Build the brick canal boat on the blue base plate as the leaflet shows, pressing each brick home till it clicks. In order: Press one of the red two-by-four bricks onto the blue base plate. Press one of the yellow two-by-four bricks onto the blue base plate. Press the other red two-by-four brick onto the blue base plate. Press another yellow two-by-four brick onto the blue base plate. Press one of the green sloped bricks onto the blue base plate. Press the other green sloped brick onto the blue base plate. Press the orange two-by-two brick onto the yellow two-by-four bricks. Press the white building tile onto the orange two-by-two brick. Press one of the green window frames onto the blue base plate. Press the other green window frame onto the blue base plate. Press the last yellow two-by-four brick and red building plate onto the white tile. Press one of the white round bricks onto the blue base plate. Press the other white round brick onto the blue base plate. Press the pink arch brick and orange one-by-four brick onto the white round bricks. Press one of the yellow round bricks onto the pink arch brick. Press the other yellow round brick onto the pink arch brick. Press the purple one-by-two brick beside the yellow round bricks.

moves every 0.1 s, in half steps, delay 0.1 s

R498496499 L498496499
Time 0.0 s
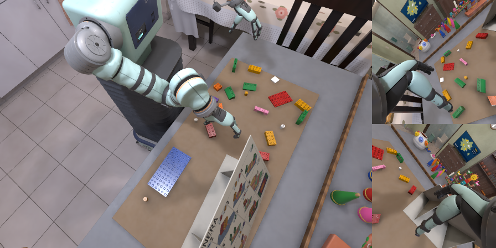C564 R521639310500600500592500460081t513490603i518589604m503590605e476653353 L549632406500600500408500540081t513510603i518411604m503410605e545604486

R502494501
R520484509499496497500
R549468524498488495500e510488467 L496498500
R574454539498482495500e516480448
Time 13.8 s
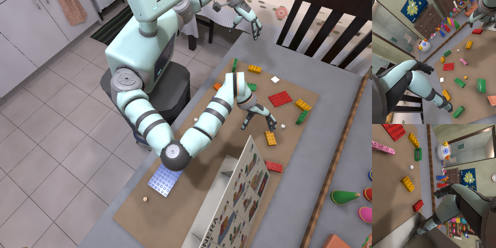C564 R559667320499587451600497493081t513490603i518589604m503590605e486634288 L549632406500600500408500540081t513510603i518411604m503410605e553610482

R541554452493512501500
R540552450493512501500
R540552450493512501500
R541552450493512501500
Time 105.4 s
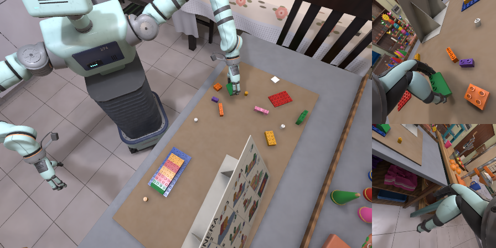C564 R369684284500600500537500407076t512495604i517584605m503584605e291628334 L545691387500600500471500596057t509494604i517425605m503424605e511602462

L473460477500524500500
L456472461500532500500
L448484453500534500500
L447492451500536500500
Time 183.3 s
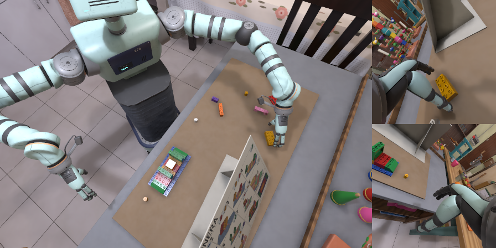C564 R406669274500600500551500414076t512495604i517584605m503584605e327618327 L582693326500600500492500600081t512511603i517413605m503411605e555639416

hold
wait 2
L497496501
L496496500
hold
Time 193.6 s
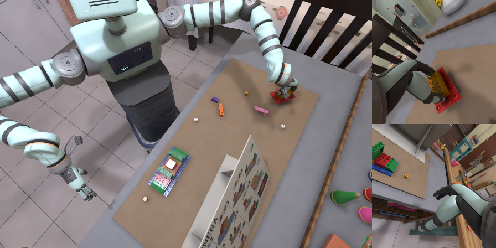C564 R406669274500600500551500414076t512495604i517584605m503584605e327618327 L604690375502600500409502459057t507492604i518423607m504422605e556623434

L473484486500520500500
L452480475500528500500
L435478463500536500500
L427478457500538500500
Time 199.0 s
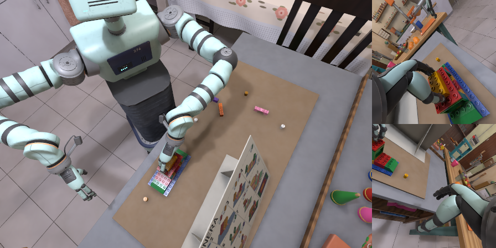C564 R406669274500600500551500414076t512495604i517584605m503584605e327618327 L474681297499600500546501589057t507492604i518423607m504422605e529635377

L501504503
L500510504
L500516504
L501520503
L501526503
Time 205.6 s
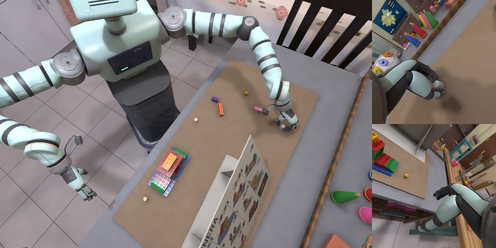C564 R406669274500600500551500414076t512495604i517584605m503584605e327618327 L598700338500600500419500559024t513480605i517443605m503444605e556637421

Lt500495500i500505500m500505500
Lt500495500i500505500m500505500
Lt500495500i500505500m500505500
Lt500495500i500505500m500505500
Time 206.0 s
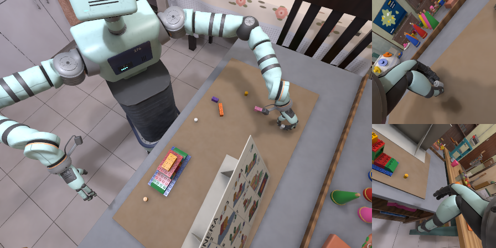C564 R406669274500600500551500414076t512495604i517584605m503584605e327618327 L598700338500600500419500559013t513475605i517449606m503450605e556637421

Lt499500500i500501500m500505500
Lt500496499i500503499m500501499
L497492503t500491497i500506497m500501498
L497484503t501489497
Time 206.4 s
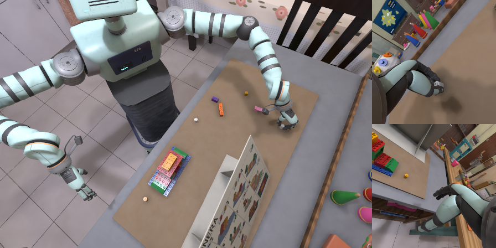C564 R406669274500600500551500414076t512495604i517584605m504584605e327618327 L598700339500600500419500559010t513474605i518451606m503452605e556637422

L499474502i500505498m500502499
L499466502i500506498m500503499
L499460502
L499468502
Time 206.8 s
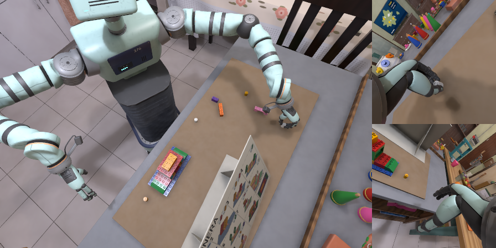C564 R406669274500600500551500414076t512495604i517584605m504584605e327618327 L598694339500600500419500559009t513473604i518451605m503451605e556634423

L497482501
hold
hold
L499498502
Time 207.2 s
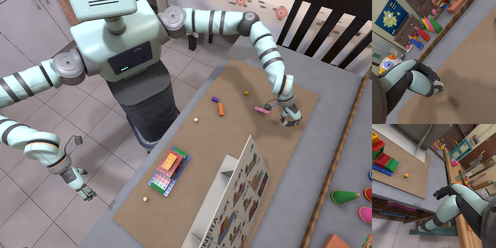C564 R406669274500600500551500414076t512495604i517584605m503584605e327618327 L598692338500600500419500559009t513473605i519451605m503452605e556633423

hold
hold
L497498501
hold
hold
hold
Li499506498m501503499
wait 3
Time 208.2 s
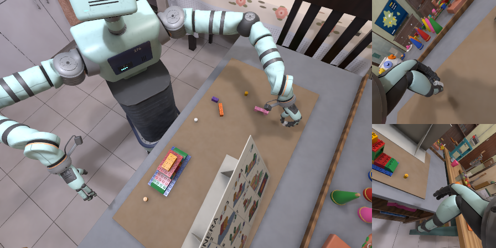C564 R406669274500600500551500414076t512495604i517584605m503584605e327618327 L598692338500600500419500559009t513473605i518451605m504451605e556633423

Lt500491497
hold
hold
hold
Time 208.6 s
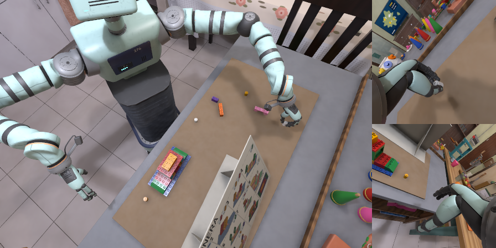C564 R406669274500600500551500414076t512495604i517584605m503584605e327618327 L598692338500600500419500559009t513473604i518451605m504451605e556633423

hold
L472488494e499490493
L446480485e498482490
L424478475
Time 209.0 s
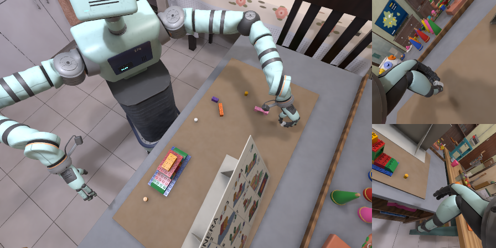C564 R406669274500600500551500414076t512495604i517584605m503584605e327618327 L592690337500600500419500559009t513473604i518451605m504451605e556631423

L410478467
L403480462
L402482459
L404484460
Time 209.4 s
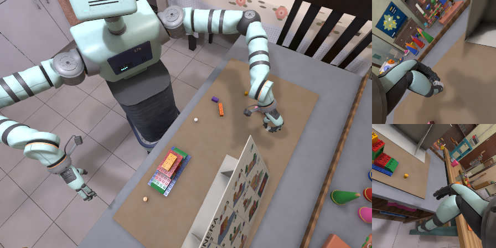C564 R406669274500600500551500414076t512495604i517584605m504584605e327618327 L574687329501600500419500559009t513473604i518451605m504451605e555629419

L402484459500502500500
L403484457502504501500e479492443
L406486456501504503500e475490439
L404486456499504502500
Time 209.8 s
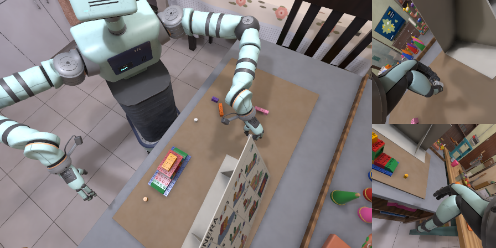C564 R406669274500600500551500414076t512495604i517584605m503584605e327618327 L550684319500600501421500561009t513473604i518451605m504451605e550627405

L404486456500504500500
L406486456502504501500
L406488455502504501500
L406488455500506500500
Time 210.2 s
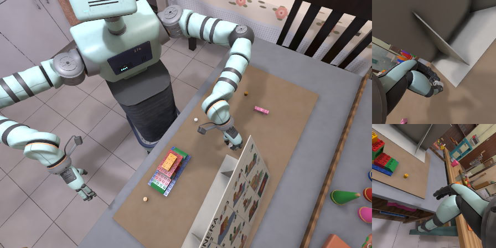C564 R406669274500600500551500414076t512495604i517584605m503584605e327618327 L529681308500600502422499563009t513473604i518451605m504451605e542626391

L406486455
L408486455499504502500
L408488455499506502500
L407488453500506500500
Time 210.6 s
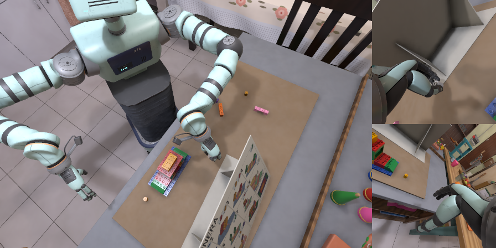C564 R406669274500600500551500414076t512495604i517584605m504584605e327618327 L509679297500600502425499566009t513473604i518451605m504451605e529626378

L407488453500506500500
L407488453498506499500
L408488455498506499500
L408490455500506500500
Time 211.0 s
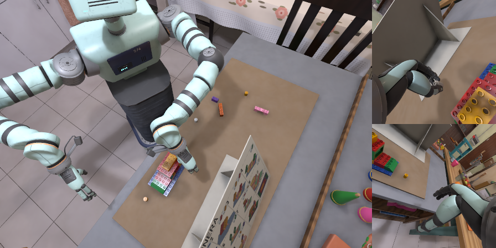C564 R406669273500600500551500414076t512495604i517584605m503584605e327618327 L488677286501600502428499569009t513473604i518451605m504451605e510626366

L410498456
L425524463498506499500
L443550475498506499500
L470558489497504501500
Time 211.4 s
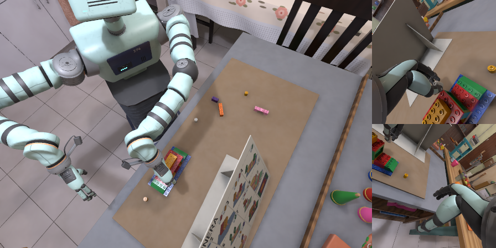C564 R406669274500600500551500414076t512495604i517584605m503584605e327618327 L472681278501600503430498571009t513473604i518451605m504451605e493630361

L492550499498502499500
L503528503
hold
hold
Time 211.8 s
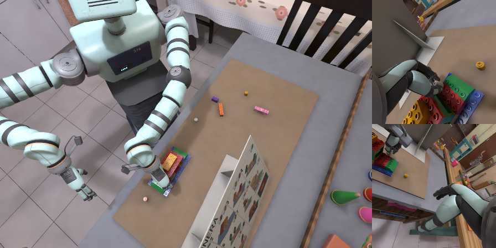C564 R406669274500600500551500414076t512495604i517584605m503584605e327618327 L470690277501600503431499572009t513473604i518451605m504451605e487637360

L500496504
L500498504
L503504503
L505510504
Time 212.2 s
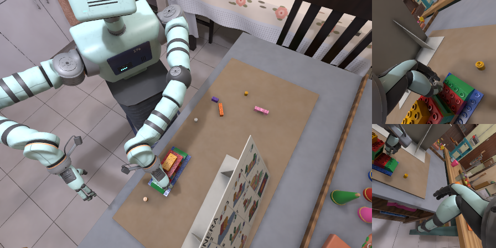C564 R406669274500600500551500414076t512495604i517584605m503584605e327618327 L470691277501600503431499572009t513473604i518451605m504451605e487637360

L503512503
L501508503
L500502504
hold
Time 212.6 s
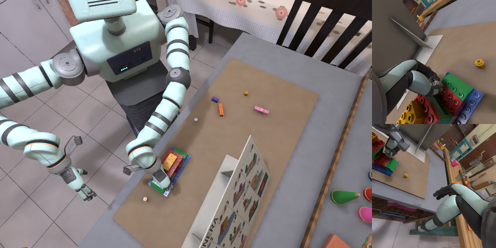C564 R406669274500600500551500414076t512495604i517584605m503584605e327618327 L470693277501600503431499572009t512473604i518451605m504451605e487639360

hold
L502502505
L502504505
L500504504
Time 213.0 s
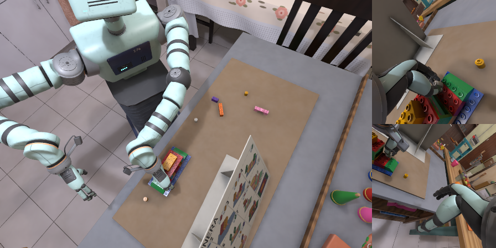C564 R406669274500600500551500414076t512495604i517584605m504584605e327618327 L470694277501600503431499572009t512473604i518451605m504451605e487639360

L500504504
Le496498500
hold
hold
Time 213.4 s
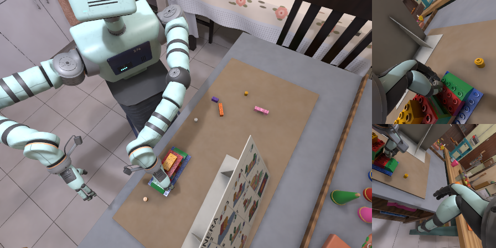C564 R406669274500600500551500414076t512495604i517584605m503584605e327618326 L470694277501600503431499572008t512472604i518451605m504451605e487638360

hold
Lt501496499i500503499m500502499
L500500504t500499500i500500501m500501500
L500498504t500501500i500499500m500499500
Lt500501500i500498500m500498500
L500496504t500502500i500498499m500497500
L500494504t500503500i500497500m500497500
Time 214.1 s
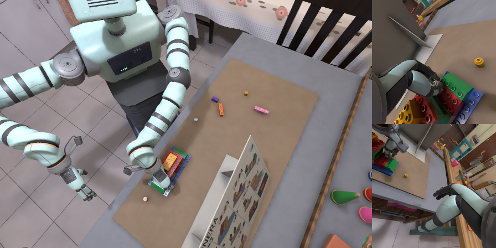C564 R406669273500600500551500414076t512495604i517584605m504584605e327618327 L470694277501600503431499572013t512475604i518449605m504449605e487638360

L500488504t500508500i500492500m500491500
L500480504t500506500
L502470505i499494500
L502462505
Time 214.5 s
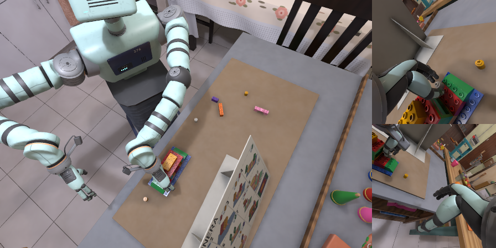C564 R406669274500600500551500414076t512495604i517584605m503584605e327618327 L470691277501600503431499572027t512481604i518441605m504441605e487636360

L500458504
L500460504
L500474504
hold
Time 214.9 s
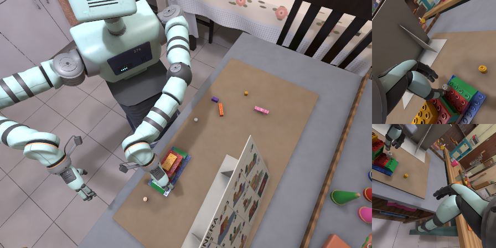C564 R406669274500600500551500414076t512495604i517584605m503584605e327618327 L470684277501600503431499572028t512481604i517440605m504440605e488633360

hold
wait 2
L502496505
L503496508
hold
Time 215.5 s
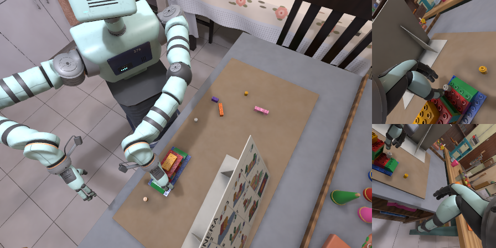C564 R406669274500600500551500414076t512495604i517584605m503584605e327618327 L470684277501600503431499572028t512481604i517440605m504440605e488632360

hold
hold
L504472515499508502500t501505500i500495500m500494500
L509450528499518502500t501508500i500491500m500491500
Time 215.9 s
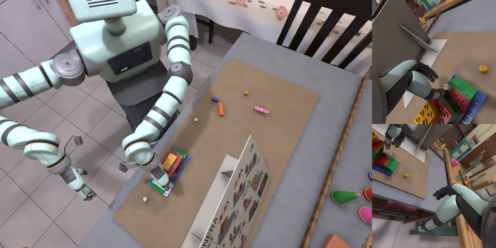C564 R406669273500600500551500414076t512495604i517584605m504584605e327618327 L470682278501600503433499574030t512482604i517439605m504439605e491631361

L521444553500524500500
L530448576500528500500t500505500i500496500
L538464593499532502500e615466551
L540482598499534502500
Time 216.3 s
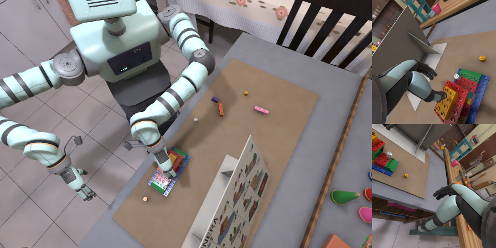C564 R406669274500600500551500414076t512495604i517584605m504584605e327618327 L476672292501600501449500586045t513489604i518432605m504432605e514622369

L542496599502534501500
L542506599502532501500
L542512597502532501500
L542518597502532501500
